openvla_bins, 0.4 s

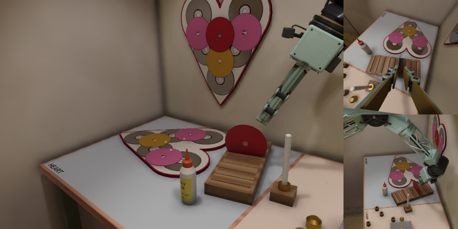R 259 -1 726, -40 78 48, 45 -28 85, 20. Camera 411, -6 -94 -32

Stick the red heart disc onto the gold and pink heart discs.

117 150 141 128 128 128 1
